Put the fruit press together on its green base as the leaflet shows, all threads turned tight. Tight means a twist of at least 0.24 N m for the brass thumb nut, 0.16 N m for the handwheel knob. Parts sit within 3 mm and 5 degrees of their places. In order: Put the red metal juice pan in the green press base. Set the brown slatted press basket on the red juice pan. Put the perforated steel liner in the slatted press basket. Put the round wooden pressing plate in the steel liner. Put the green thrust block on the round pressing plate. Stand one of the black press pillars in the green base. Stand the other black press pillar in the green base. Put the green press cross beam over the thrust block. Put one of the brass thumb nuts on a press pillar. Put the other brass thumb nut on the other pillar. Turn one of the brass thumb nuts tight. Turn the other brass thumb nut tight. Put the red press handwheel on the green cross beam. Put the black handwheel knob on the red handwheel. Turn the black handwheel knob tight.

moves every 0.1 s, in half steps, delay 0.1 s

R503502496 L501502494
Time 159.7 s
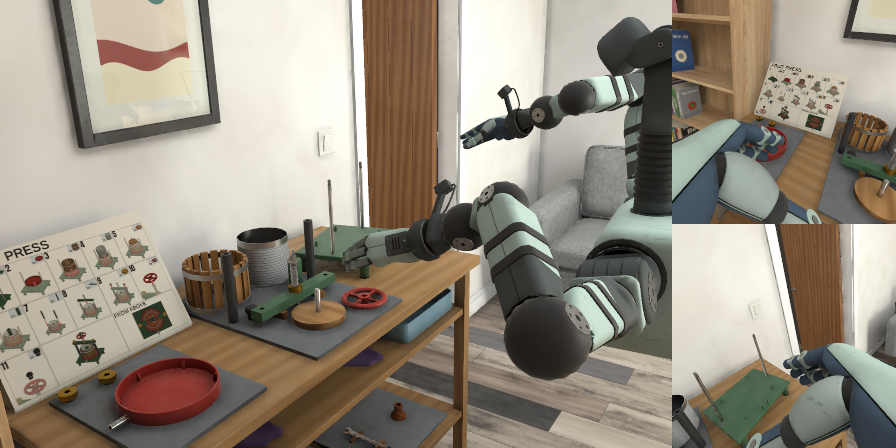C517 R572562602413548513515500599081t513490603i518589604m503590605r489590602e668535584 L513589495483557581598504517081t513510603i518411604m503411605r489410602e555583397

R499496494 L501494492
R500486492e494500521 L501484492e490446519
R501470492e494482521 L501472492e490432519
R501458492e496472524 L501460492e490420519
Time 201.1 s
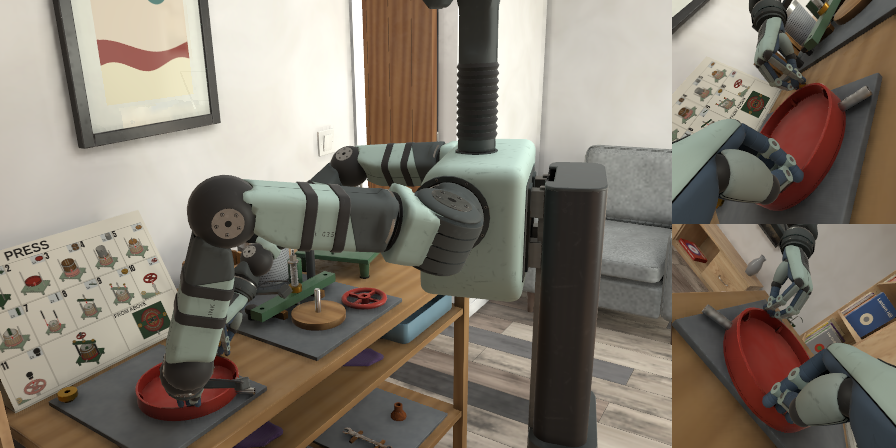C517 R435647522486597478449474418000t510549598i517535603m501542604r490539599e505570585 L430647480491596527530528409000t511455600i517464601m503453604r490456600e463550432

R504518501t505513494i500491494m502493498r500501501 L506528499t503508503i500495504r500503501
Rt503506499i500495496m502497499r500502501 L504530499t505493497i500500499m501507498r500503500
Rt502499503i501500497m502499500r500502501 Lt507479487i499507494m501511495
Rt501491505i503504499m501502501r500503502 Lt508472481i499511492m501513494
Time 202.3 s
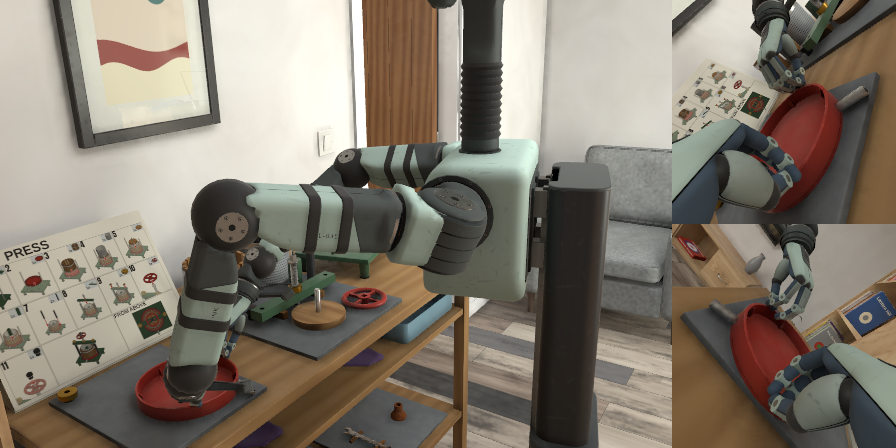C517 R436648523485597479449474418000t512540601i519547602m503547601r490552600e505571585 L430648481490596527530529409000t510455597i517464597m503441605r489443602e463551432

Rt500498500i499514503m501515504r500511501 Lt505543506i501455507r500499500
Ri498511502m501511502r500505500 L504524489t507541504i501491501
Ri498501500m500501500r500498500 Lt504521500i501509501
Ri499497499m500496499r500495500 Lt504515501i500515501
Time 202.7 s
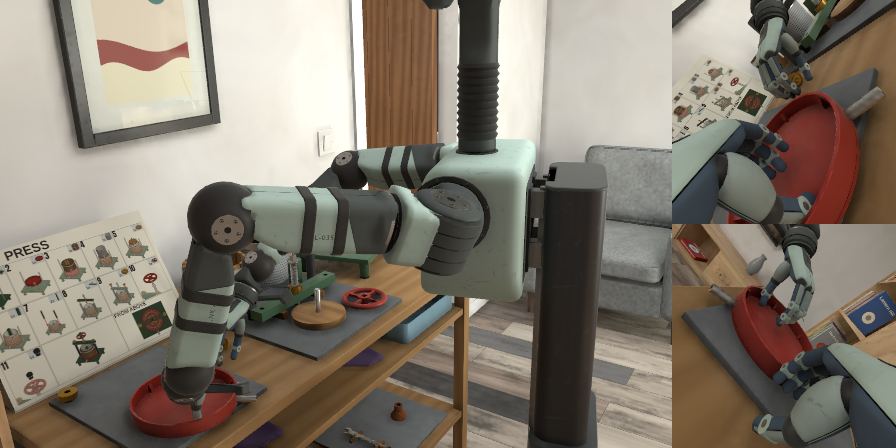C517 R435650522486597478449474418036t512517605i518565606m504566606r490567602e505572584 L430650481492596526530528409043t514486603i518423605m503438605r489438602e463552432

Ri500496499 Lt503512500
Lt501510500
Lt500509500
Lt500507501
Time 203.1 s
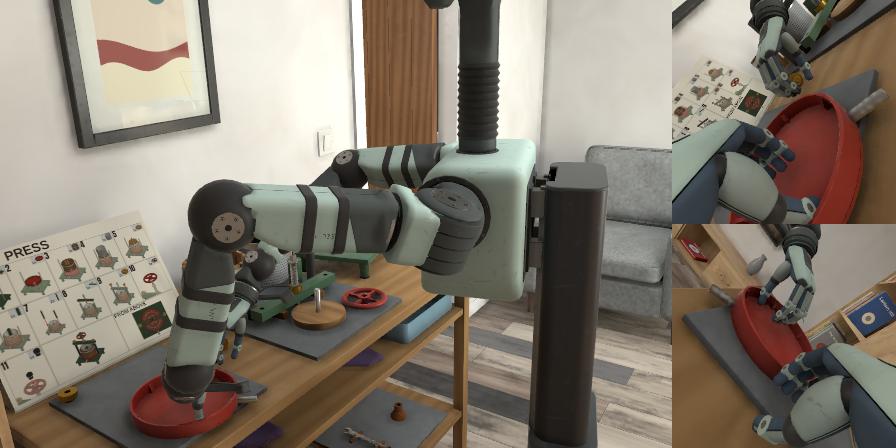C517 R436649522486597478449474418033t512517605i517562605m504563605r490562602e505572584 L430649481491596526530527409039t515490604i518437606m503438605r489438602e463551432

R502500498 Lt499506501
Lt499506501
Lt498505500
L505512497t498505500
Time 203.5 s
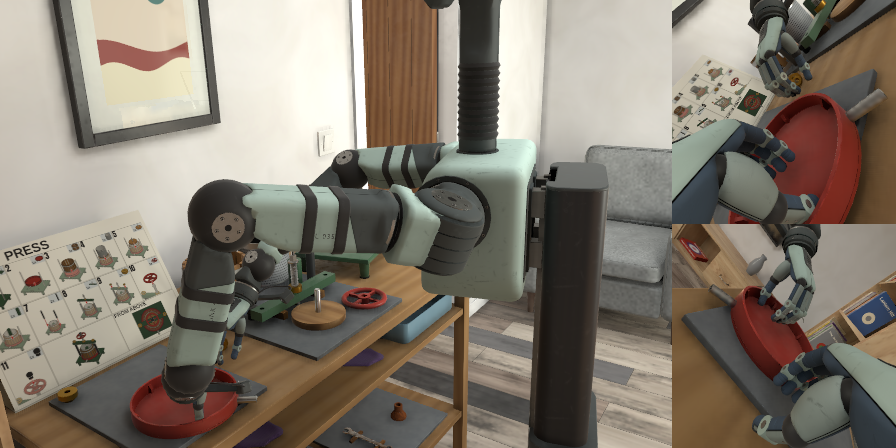C517 R436649521486597479449474418032t512517605i518562605m504562605r490562602e505572584 L430649480492596526530527409037t514487605i518438606m503438605r489438602e463551432

Lt498504500
Lt498504500
Lt498503501
Lt498503501
Lt498502501
hold
Lt497502500
Lt497501500
hold
R500500502 Lt497501500
R498502502 Lt497500500
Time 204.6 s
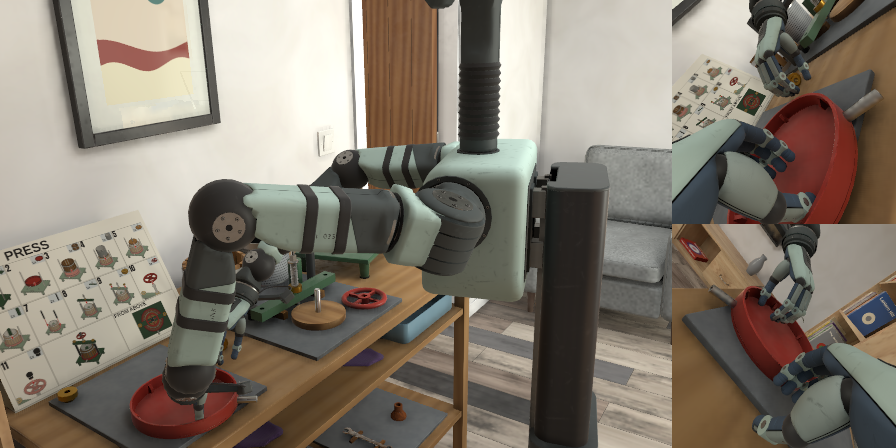C517 R436649521486597479449474418032t512517605i518562605m504562605r490562602e505572584 L431650480492596525530527409034t513485605i518438606m503438605r489438602e463551432

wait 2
Lt497500500
hold
R500488500502498500500 L500498498500500502500t497499500
R500464498505494505500 L499472494499500506500
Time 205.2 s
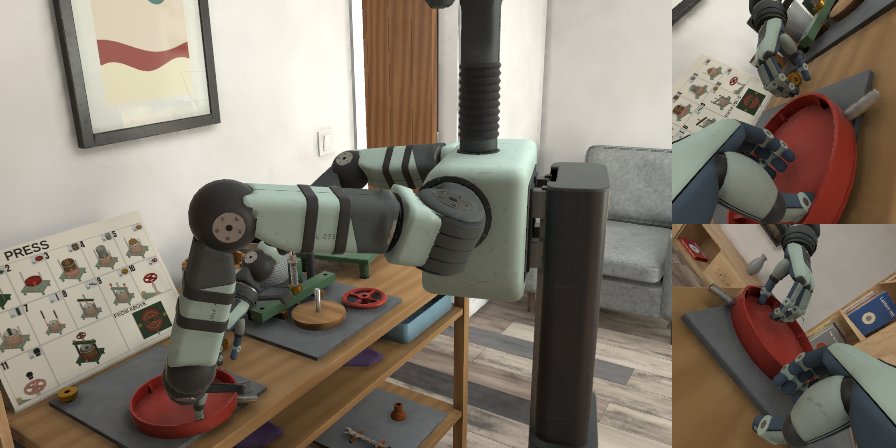C517 R436650521486597479449474418032t512517605i518562605m504562605r490562602e505572584 L431650480492596525530527409034t513484605i518438606m503438605r489438602e463551432

R496442491508490510500 L499452485496502511500
R490438480512484514500 L500452467488504520500t501499500
R484452466513480517500 L500468455481504527500t502500500
R478480463513478517500 L499484453480504529500
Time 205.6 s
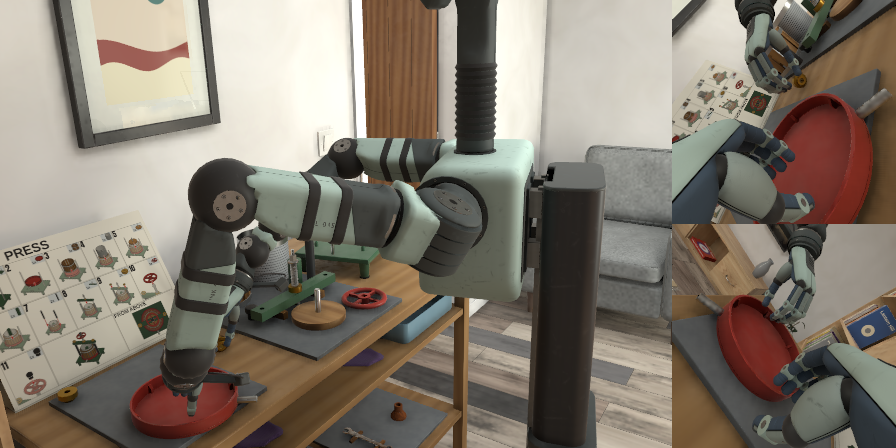C517 R434640519481597483457476413032t512517605i518562605m504562605r490562602e504564583 L429643476485597521527524407033t511483605i518438606m503438605r489438602e466543431

R478504467513478517500 L497494461483504523500t501500500
R482524476513482517500
R492528486510486512500 L500498498497502504500
R499516496
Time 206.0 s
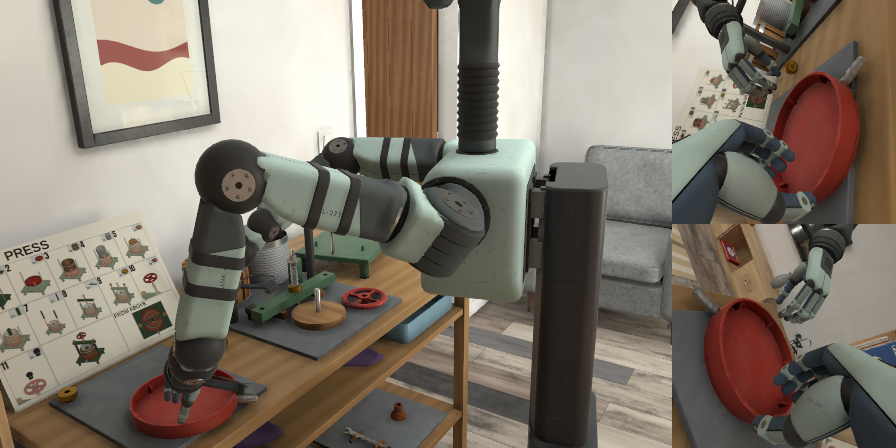C517 R429640512472595489474482405032t512517605i518562605m504562605r490562602e500563573 L428641467470595511522518404033t512483605i518438606m503438605r489438602e467538431

R504502501
R506498503500500502500
R504498501
hold
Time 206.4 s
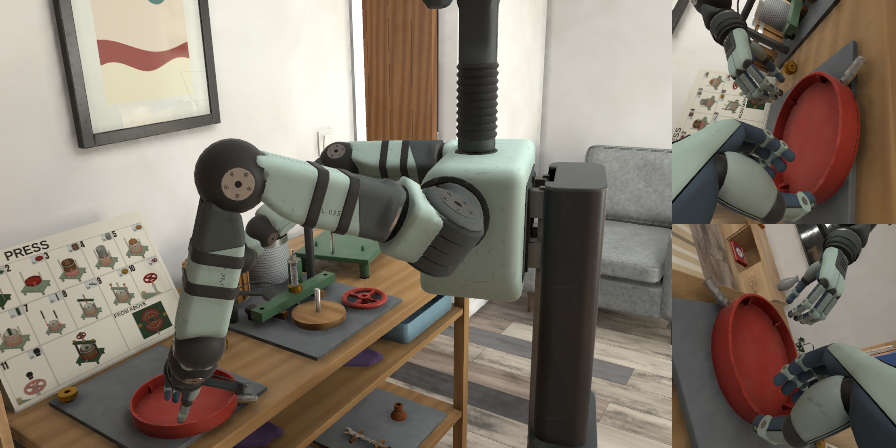C517 R428642512469595490478483404032t512517605i518562605m504562605r490562602e500565572 L428641468469595511521518404033t512483605i518438606m503438605r489438602e467538431

hold
hold
R506498503 L504500501
L504502501
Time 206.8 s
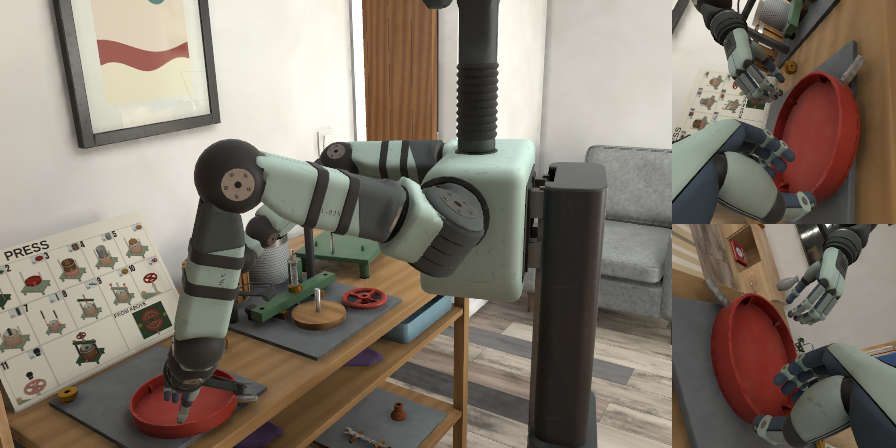C517 R428642511469595490478483404032t512517605i518562605m504562605r490562602e500565572 L428641468470595511521518404033t512483605i518438606m503438605r489438602e467538431

hold
hold
R507518497 L504518499
R509536496 L506538499
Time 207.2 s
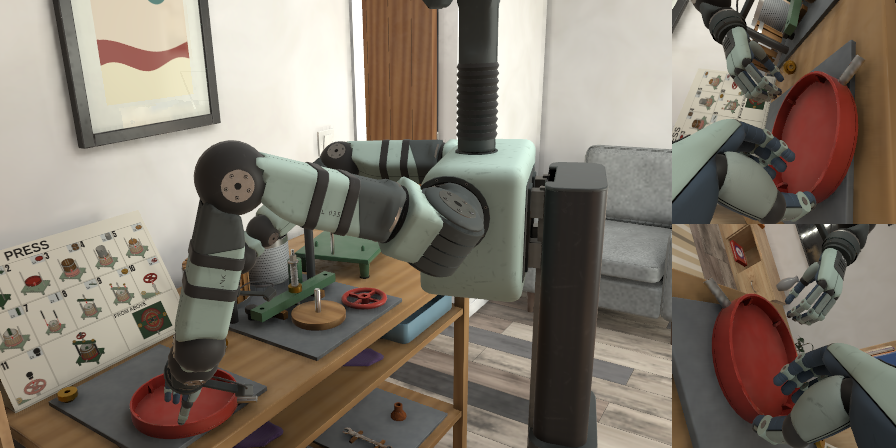C517 R428642512469595490478483404032t512517605i518562605m504562605r490562602e500565572 L428641468470595511521518404033t512483605i518438606m503438605r489438602e467539431

R507546497 L506546499
R502540498 L504540501
R504524501 L504524501
hold
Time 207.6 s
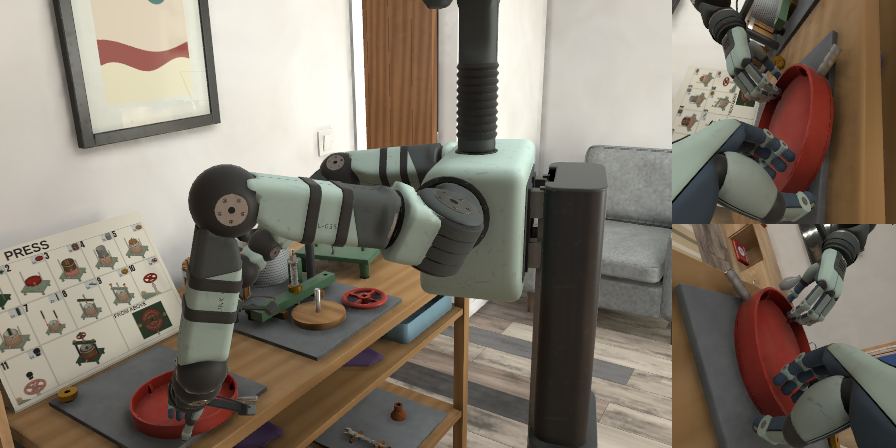C517 R429649511469595490478483404032t512517605i518562605m504562605r490562602e499571570 L429649467470595511521518404033t512483605i518438606m503438605r489438602e465547430

R506500503
Rt501502500i500499500m500499500r500499500 Lt500497500i500503500m500501500r500502500
Rt501505500i500496500m500495500r500495500 Lt500494500i500506500m500505500r500505500
Rt501505500 Li500506500
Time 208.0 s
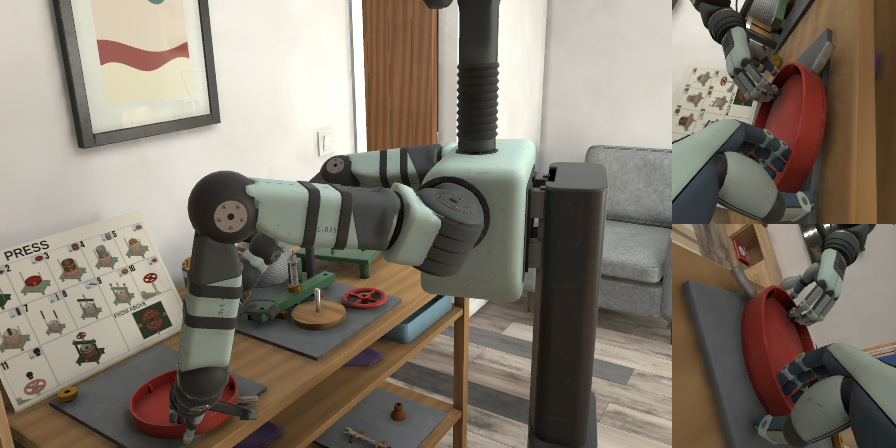C517 R429651511469595490478483404031t512518605i518562605m504562605r490562602e499572570 L429651467469595511521518404032t512483605i518439606m503439605r489438602e464548430

Rt501506500i500496500m500495500r500495500 Lt500495500i500506500m500505500r500505500
Rt500505500i500496500m499495500r500495500 Lt500495500i500506500m500505500r500505500
Rt500505500i500496500m499495500r500495500 Lt500495500i500506500m500504500r500505500
Rt500505500i500496500m500495500r500495500 Lt500495500i500506500m500505500r500505500
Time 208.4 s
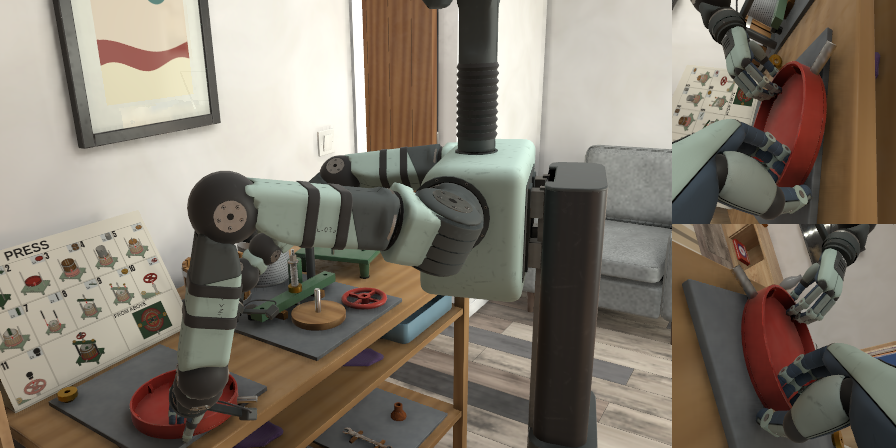C517 R429652511469595490478483404020t512524605i518557605m504556605r490556602e499572570 L429651467469595511521518404018t512476605i518446606m503445605r489444602e464548430

Rt500505500i500496500m500495500r500495500 Lt500495500i500506500m500505500r500505500
Rt500505500i500496500m500495500r500495500 Lt500495499i500507499m500505500r500505500
Rt500505500i500496500m500495500r499500500 Lt500495499i500507499m500505500r501500500
Rt500506500i500496500m500495500r500501500 Lt500495500i500504500m500505500r500499499
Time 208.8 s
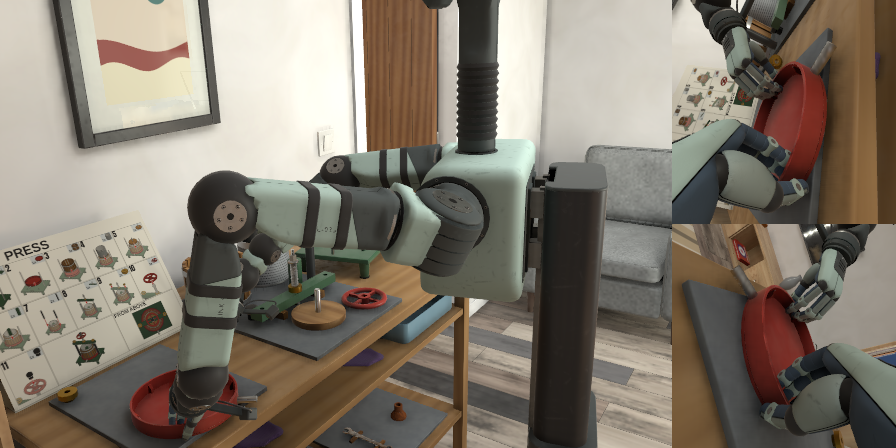C517 R429652511469595490478483404010t512529605i517553605m503551605r490551602e499572570 L429651467469595511521518404007t512471605i518453606m503450605r489449603e464548430

Rt500501499i500496500m500495500 Li500501499m500505500
Rt500500499i500495500m500499500 Lt501495498i499506498m500502499r500501500
Ri500495500 Lt503481491i498515493m501506497r500502499
Ri500495500 Lt505468480i498522488m501509494r501504499
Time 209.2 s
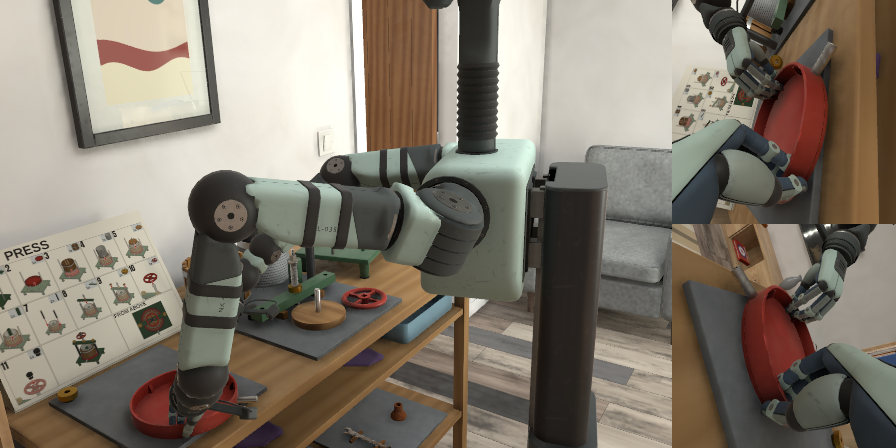C517 R429651511469595490478482404003t512532605i517548605m503547606r490552603e499572570 L429651467469595511521518404001t512468605i518454606m503454606r489448602e464548430

Rt501508497i500496498m500496498r500498499 Lt506464477i499523487m501510494r501505498
Rt503522491i499488494m501492496r500496498 Li500523487
Rt505533481i499481489m501488494r500494498 Lm500511494r500504499
Rt506535478i498480488m501487493 Li498524487
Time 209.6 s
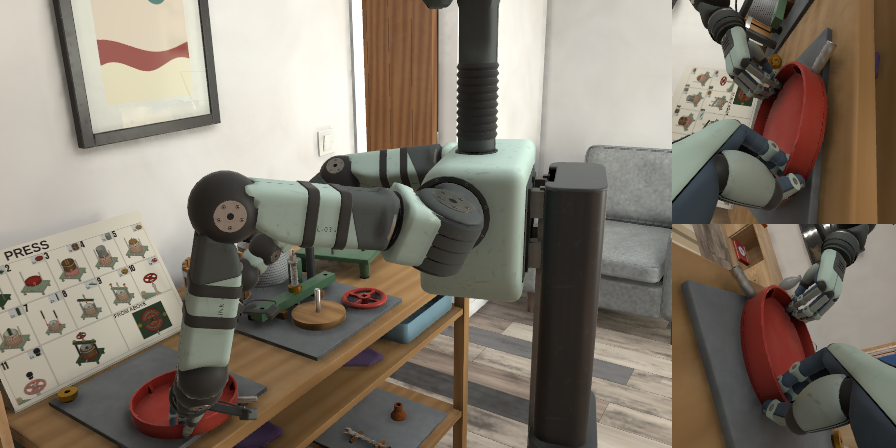C517 R429651511469595490478482404000t512533604i518545605m503546605r490551602e499572570 L429651467469595511521518404000t513466603i517457606m505455605r490450601e464548430

Ri499480489 Lt505466479
Rr501494498
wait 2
R504482501 L504482501
R502464500 L504464501
R502454500e502478511 L502454502
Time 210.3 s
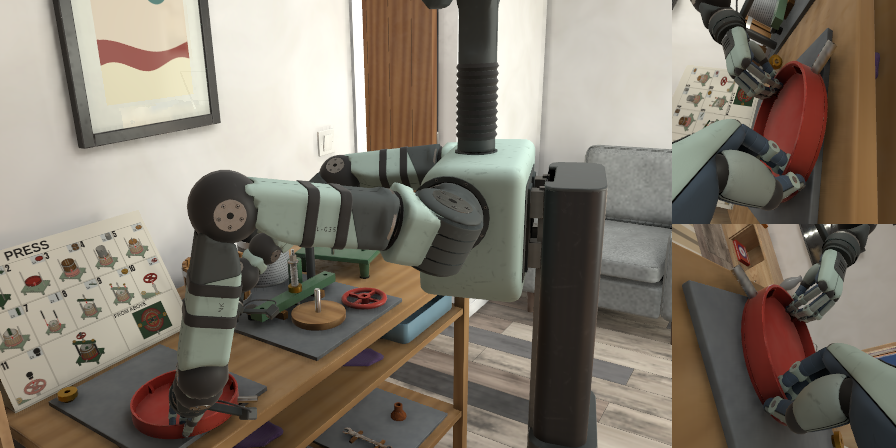C517 R429651511469595490478483404000t512535603i517544605m503546605r490551602e499571570 L429650467470595511521518404000t513466603i518457606m506455605r490451601e465547430

R504458501 L504456503
R504472501 L504470503
Lm498512494r500504498
R502496500
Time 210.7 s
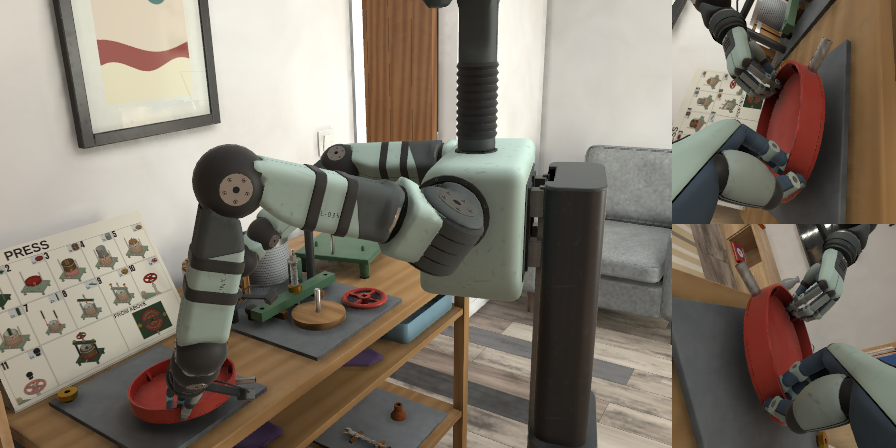C517 R429643511469595490478483404000t512535603i517544605m503546606r490550602e500566572 L429642467470595511521518404000t513466604i518457606m506455605r490451601e467539431

hold
R504492503 L504492503
R508466512 L508466514
R511442527500502502500 L509442528
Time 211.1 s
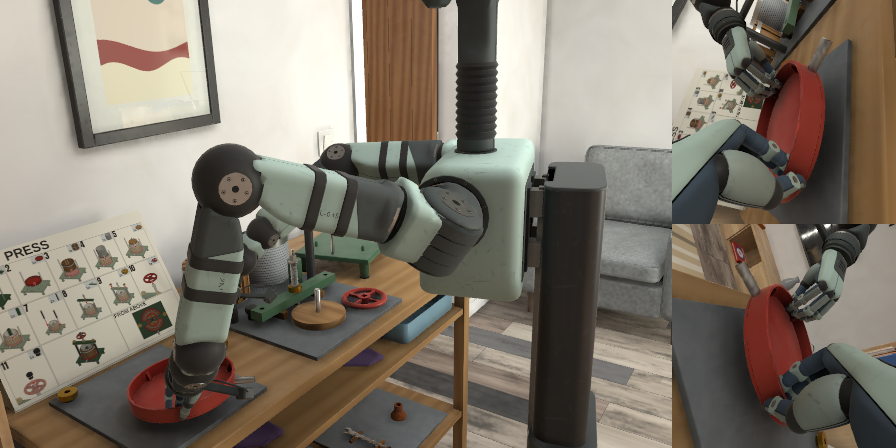C517 R429643511469595490478483404000t512535603i517544605m503546606r490550602e500565572 L429642467470595511521518404000t513466604i518457606m505455605r489452601e467539431

R517434552500504502500 L514434554
R523442572 L519440573500502502500
R523444582500504502500 L519442583
R524444580 L519444583502504502500
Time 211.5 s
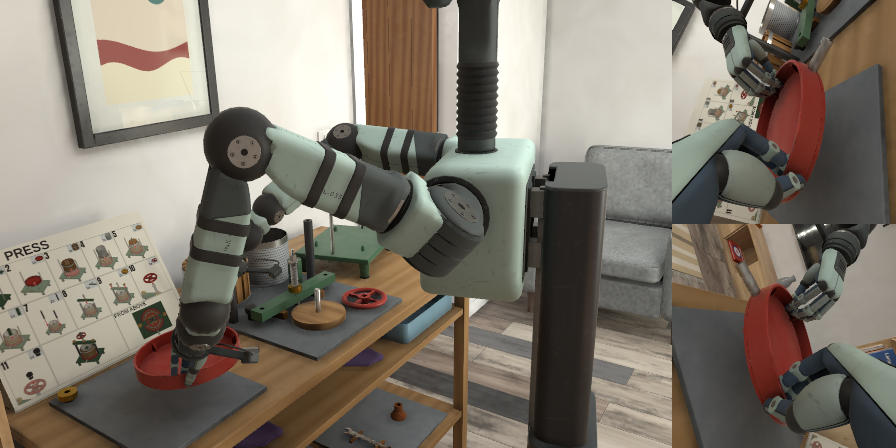C517 R432631521469594491476483404000t512535603i517544605m503546606r490550602e504555582 L431630477469595511520518404000t513466604i518457606m505455605r489452601e471528437

R524444578500502502500t506533479i499481489m501486492 L519444581e522460545
R524444578500502502500 L519444581502502502500e526460548
R526444578500504502500 L521444583502502502500
R526444580e547474543 L521444583502504502500
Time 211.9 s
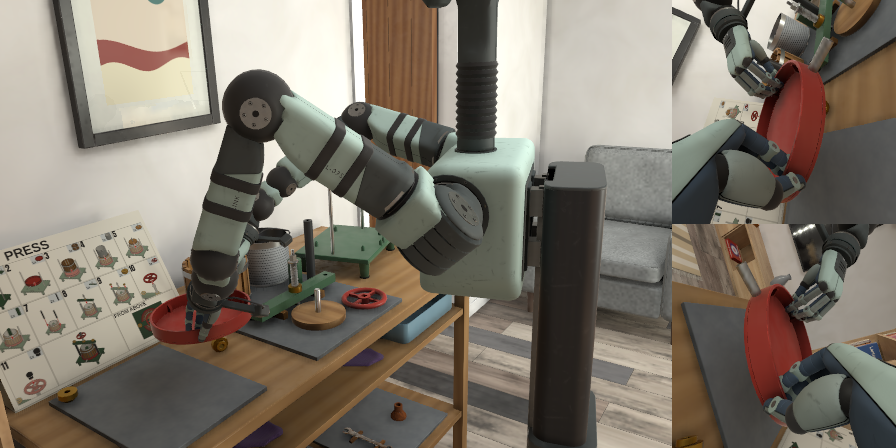C517 R436619538467594491475482405000t512534603i517544604m502545605r490550602e513545593 L434619494469594512518518403000t513466604i518457606m505455605r489452601e476518447

R524446578500502500500e545480539 L521444583502504502500
R522446577500504500500 L519444583
R522444575500504502500 L519444583502502502500
R524444576 L519444581502504502500
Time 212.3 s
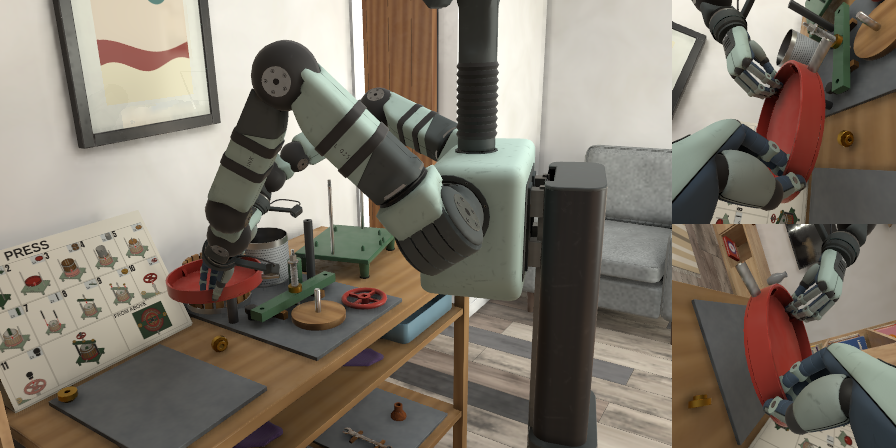C517 R441608556466594492473482406000t512534604i517544604m502545605r490550602e525539603 L438608512468594512516518403000t513467604i518457606m505456605r489452601e485510459

R524446576500502502500i499482490 L519444581502504502500
R523446574 L519444583502504502500
R522444575500504502500 L519444583502504502500
R521444573 L519444583i497522488r501503499
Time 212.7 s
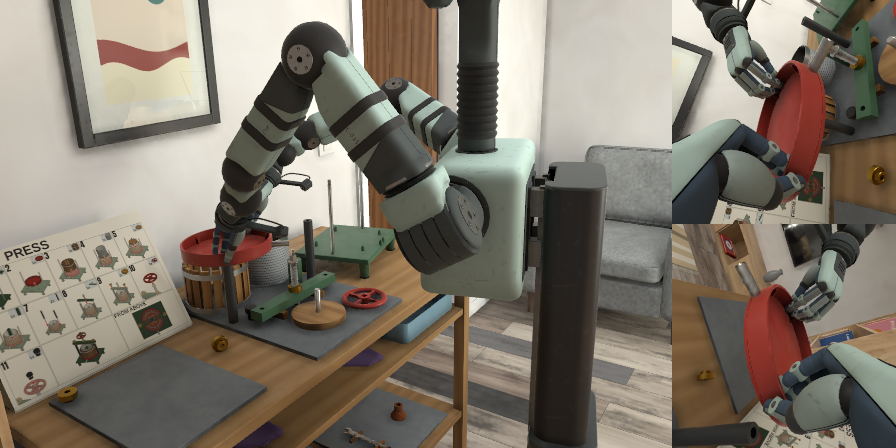C517 R445597573465593493471482406000t512534604i517543604m502545605r490549602e535535608 L442597529467594512514518403000t513467604i518458605m505456605r489452601e494505469

R520444575502502502500 L519442583504504503500
R523446574502502500500 L519442583
R523444574500502500500t506535478i498483491 L517444581502504502500e513502527
R521444571500502502500 L517444581502504502500e503506519
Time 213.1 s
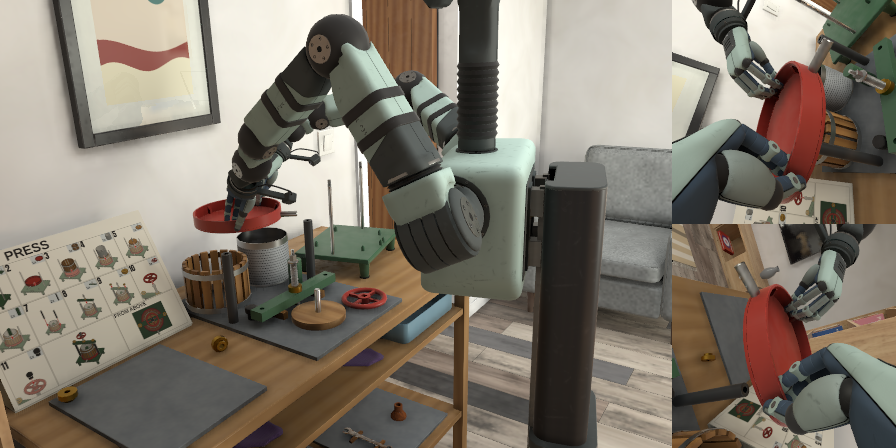C517 R450586591464593494469482407000t512534604i518543604m502545605r490549602e543532611 L446585546466593513512518402000t513467604i518458605m505456605r490452601e502503476

R518448567500504502500 L516446576e499508518
R518454556 L516452566504502503500e493512515
R511470529 L511468539e490510508
R503486505502500500500 Le491506504
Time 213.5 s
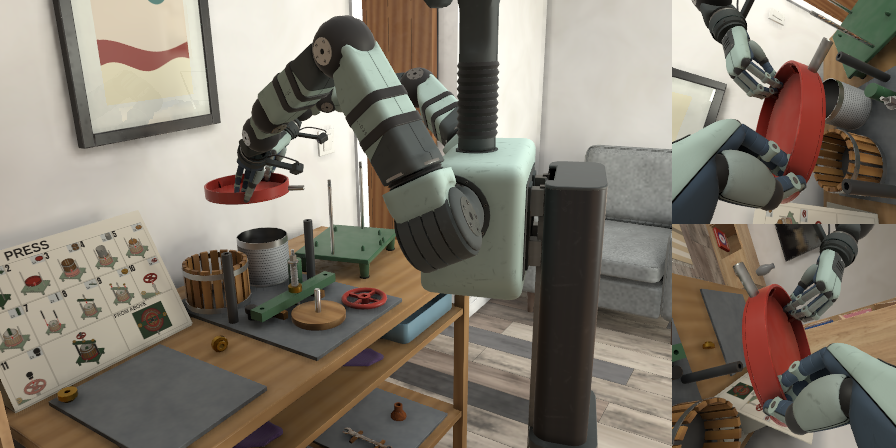C517 R454575607463593494467481407000t512533604i518543604m502545605r490549601e547531612 L449575562465593514510518402000t513467604i518458605m505456605r490453601e503504480

L500492500502502500500
hold
hold
hold
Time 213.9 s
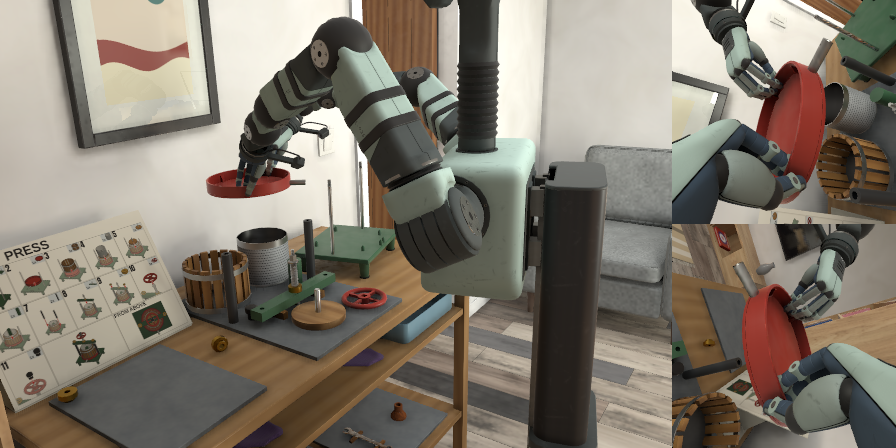C517 R454574608463593495467482407000t512533604i518543604m502545605r490549601e547530612 L449574564465593514509518402000t513467604i518458605m505456605r490453601e502504480

B500495497
B501486492
B502476486
B502468480
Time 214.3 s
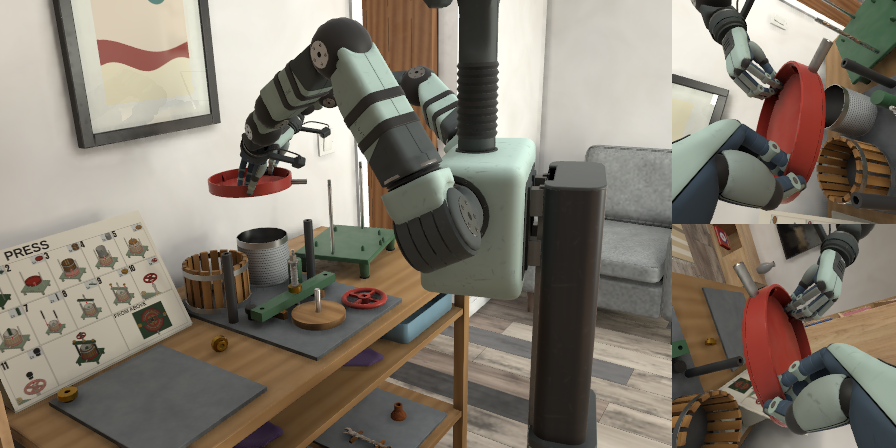C517 R456574611463593496466482408000t512533604i518543604m502545605r490549601e549530614 L450574566465593515508519402000t513467604i518458605m505456605r490453601e503504483

Lt506464478i497521489 B502459475
B503453472
B503448469
L504494501 B503446467
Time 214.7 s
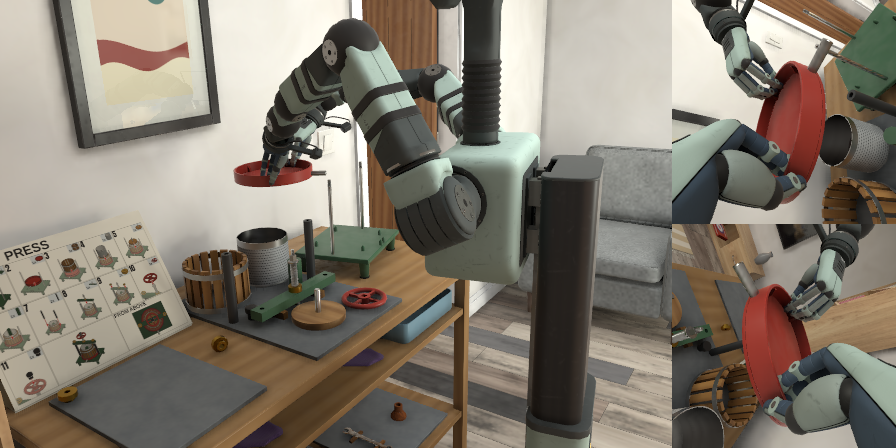C517 R470574636462593498460482410000t512533604i518543604m502545605r490549601e563530631 L461574592467593517501518402000t513467604i518458606m505456605r490453601e508504504

B503444466
B503446467
B502448468
B502452470
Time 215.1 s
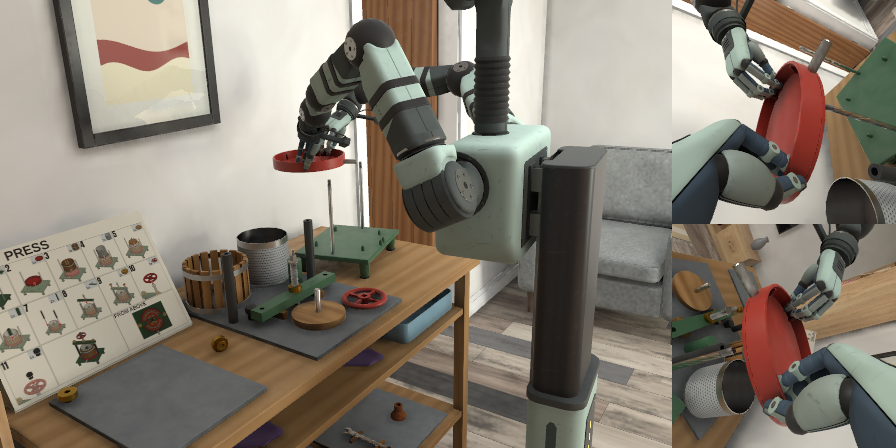C517 R492574668462593501451481415000t512533604i518543604m502545605r490549601e584530654 L479574625468593520492518402000t513467604i518458606m505456605r490453601e517504532

B502458474
R497496485 B503465479
B502474484
B501484490
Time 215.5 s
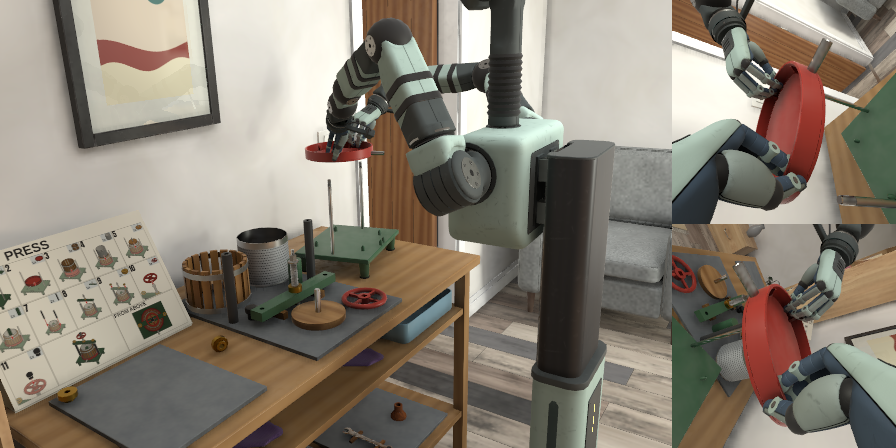C517 R513574691462593504444481419000t512533604i518543604m502545605r490549601e603530669 L496574649470593522484518403000t513467604i518458606m505456605r490453601e525504553

Rt507535477i498484491m502486491
hold
hold
hold
